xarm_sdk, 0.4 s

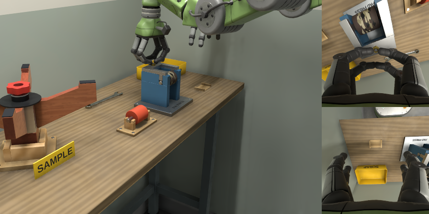R 442 -234 185, 0 0 -100, 3 100 0, 126, tips 18 -74 147, 18 74 147, -18 74 147, -18 -74 147. L 542 -21 128, 0 0 -100, 40 92 1, 7, tips 18 12 131, 18 -11 131, -18 -6 129, -18 6 129. Base. Camera -33 922 447, 45 -80 -39, -87 -50 3
right.set_servo_cartesian([441.5, -233.6, 185.5, 179.9, -0.1, 178.4])
right.set_gripper_position(850)
right.move_thumb(18.4, -73.8, 146.7)
right.move_index(18.4, 73.7, 146.7)
right.move_middle(-18.4, 73.7, 146.7)
right.move_ring(-18.4, -73.6, 146.7)
left.set_servo_cartesian([541.6, -21.3, 127.7, 179.7, 0.1, 156.5])
left.set_gripper_position(48)
left.move_thumb(18.1, 12.1, 130.8)
left.move_index(18.4, -11.1, 130.8)
left.move_middle(-18.4, -5.8, 129.3)
left.move_ring(-18.4, 5.9, 129.2)
base.move(0.0, 0.0, 0.0)

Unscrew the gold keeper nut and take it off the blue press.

right.set_servo_cartesian([440.7, -233.7, 185.9, 179.9, -0.1, 178.4])
left.set_servo_cartesian([537.3, -4.1, 126.1, 180.0, 0.1, 210.5])
left.set_gripper_position(0)
left.move_thumb(18.0, -3.0, 120.7)
left.move_index(18.4, 10.3, 115.8)
left.move_middle(-18.4, 12.2, 116.3)
left.move_ring(-18.4, -12.1, 116.3)
base.move(-0.1, 0.0, 0.0)
